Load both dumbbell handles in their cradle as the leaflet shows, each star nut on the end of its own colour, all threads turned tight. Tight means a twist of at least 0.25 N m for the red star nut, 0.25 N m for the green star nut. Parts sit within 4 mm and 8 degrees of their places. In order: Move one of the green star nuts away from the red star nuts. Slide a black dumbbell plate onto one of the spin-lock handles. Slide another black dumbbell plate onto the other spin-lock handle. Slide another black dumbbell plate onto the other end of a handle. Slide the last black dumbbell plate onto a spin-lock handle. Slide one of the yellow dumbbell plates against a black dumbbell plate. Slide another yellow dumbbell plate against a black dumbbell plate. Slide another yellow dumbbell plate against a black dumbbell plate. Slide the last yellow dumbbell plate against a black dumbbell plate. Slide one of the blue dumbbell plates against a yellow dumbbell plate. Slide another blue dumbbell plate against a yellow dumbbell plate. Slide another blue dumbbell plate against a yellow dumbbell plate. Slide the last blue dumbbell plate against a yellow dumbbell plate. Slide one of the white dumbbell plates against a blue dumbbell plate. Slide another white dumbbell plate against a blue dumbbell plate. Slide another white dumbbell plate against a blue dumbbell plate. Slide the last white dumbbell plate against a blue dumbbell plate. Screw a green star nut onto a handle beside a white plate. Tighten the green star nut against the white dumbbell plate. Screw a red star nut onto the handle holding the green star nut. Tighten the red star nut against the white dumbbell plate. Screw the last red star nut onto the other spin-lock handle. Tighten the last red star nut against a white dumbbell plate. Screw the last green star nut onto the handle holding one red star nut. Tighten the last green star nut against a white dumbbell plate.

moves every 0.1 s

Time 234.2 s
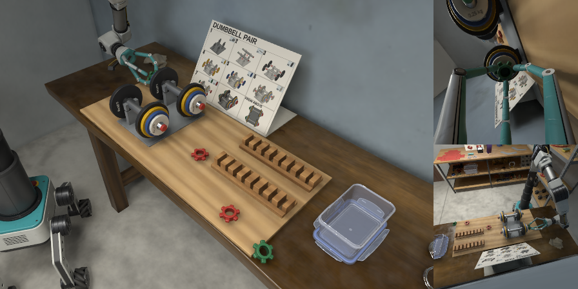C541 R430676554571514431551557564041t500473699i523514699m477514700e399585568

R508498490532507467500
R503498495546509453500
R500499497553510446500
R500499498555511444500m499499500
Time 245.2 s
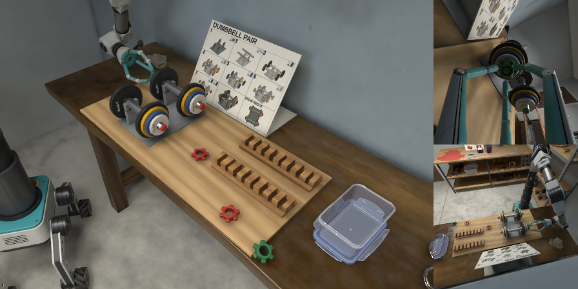C541 R431675554570514430454434441041t500473700i524513700m476513700e401588564

R499499498444489557500
R499499499444489557500
R499498499444489557500
R500498499444489557500
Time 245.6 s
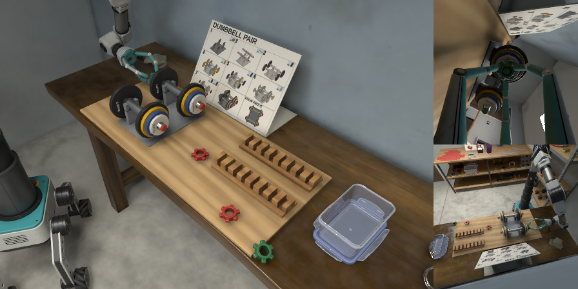C541 R431676553570513430512401493041t500473700i524513700m476513700e401587565

R500498499444489557500e496498505
R500499499445489557500
R499499499445489557500
R499498499444489557500
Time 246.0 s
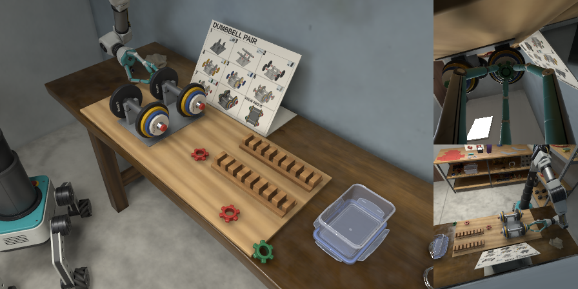C541 R431676553570514430562439550041t500473700i524513700m476513700e400586566

R499498498444489557500
R499498499444489557500
R499499499446489555500
R499499499455491545500
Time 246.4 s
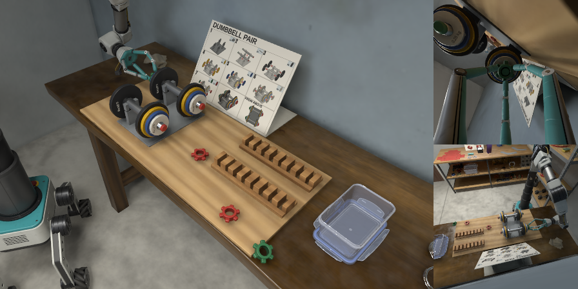C541 R431675553571514430567521572041t500473700i524513700m476513700e400586567

R500499497467493533500
R506499492481496520500
R512498486494499507500
R512498486514503487500
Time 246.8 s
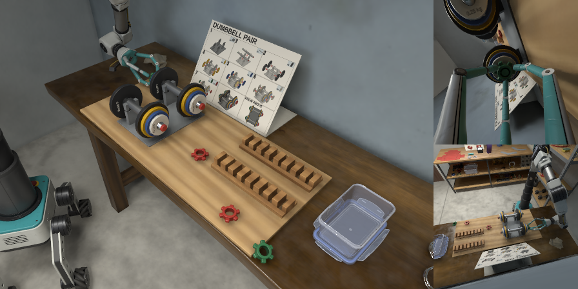C541 R432676552571514431551558564041t500473700i524513700m476513700e401585566

R508498490532507467500e503500497
R503499495546509453500
R500499498553511446500
R499499498555511444500
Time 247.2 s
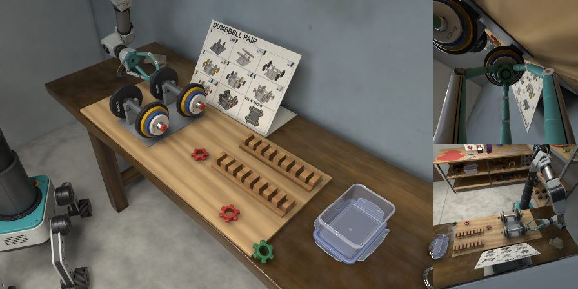C541 R434676550571514431570504572041t500473700i524513700m477514700e402585565

R500498498556511443500
R499498498556511443500
R500498498557511443500
R500499498557511443500i499501500
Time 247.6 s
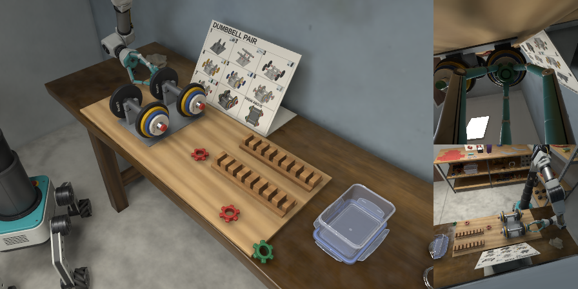C541 R434675550571514430555427541041t500473700i524513700m477514700e403585563

R500499498557511443500m499498499
R499499499556511443500
R499499499556512443500e500503498
R499498499556512443500
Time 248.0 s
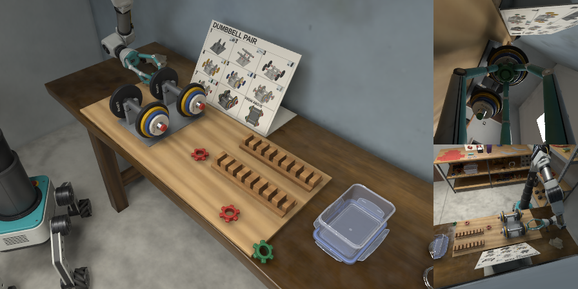C541 R435676550570514430501402481042t500473700i524513700m476514699e404586562

R500498498557511443500m500498500
R500498498556511442500i499501499m500498500
R500499498556511442500i498501499
R500499498556512443500m501498500
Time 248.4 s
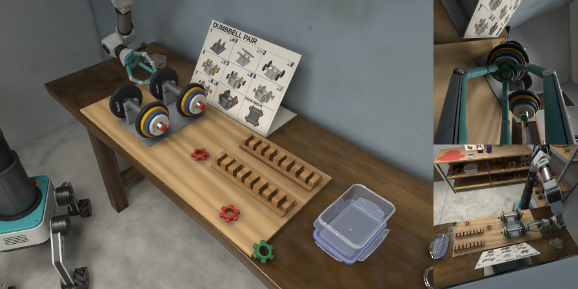C541 R435675549570514430446447435041t500473700i524513699m476513699e404587561

R500499498557511443500e501502498
R500498498557511443500
R499498499556511443500
R499498499556512443500i499501500m501499500
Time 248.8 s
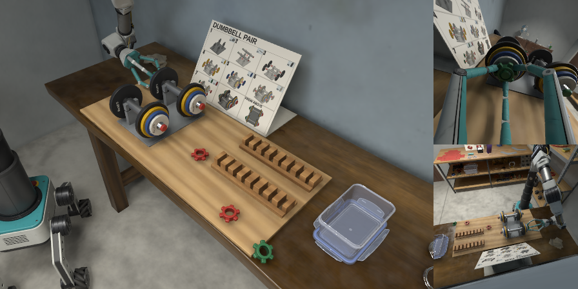C541 R435675549571514431430530435041t500473700i523513699m476513699e405587560

R499499498556512443500
R500499498557512442500i499501501
R500499498555511444500
R500498498545509454500e500503499
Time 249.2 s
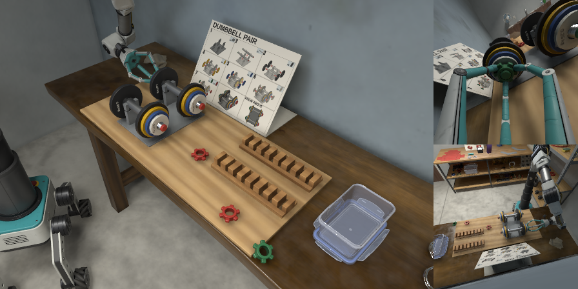C541 R435676549570514430464592483041t500473700i524514700m477513699e406588558

R499498498533507467500
R499498499519504481500
Rm501500500
Ri499500499
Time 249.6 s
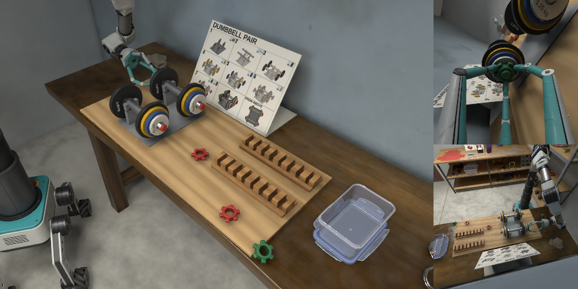C541 R435675549570514430492599512041t500473700i523514700m477513700e406588558

hold
R499499498501500499500m500499500
Ri499500500
hold
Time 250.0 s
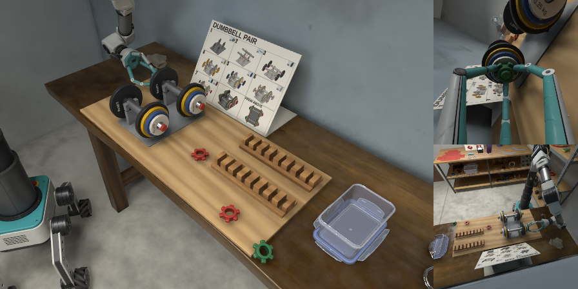C541 R435676549570514430493599513041t500473700i523514699m477513700e406588558

hold
R492498506t500499500i501500500m499500500
R487498512497500503500t500500499i500499500
R486499512483497517500
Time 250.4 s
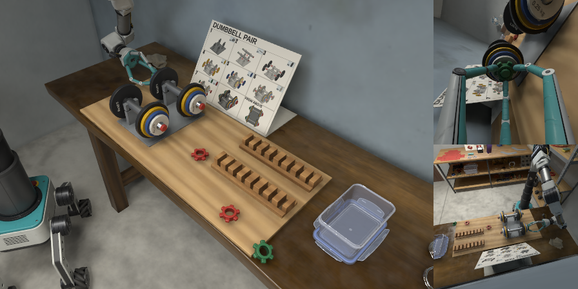C541 R433675551570514430491599511041t500473699i523513699m476513700e405589559

R491499507467493534500t500501500
R496499502454490547500m501500500
R499498500448489553500
R499498499445489556500e495498507
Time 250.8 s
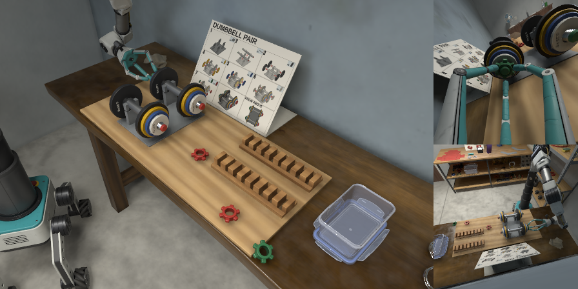C541 R432676552570514430449578464040t500473699i523513699m477513700e404589561

R499498499444489556500
R499499499444489557500
R500499499444489557500
R500499499444489557500
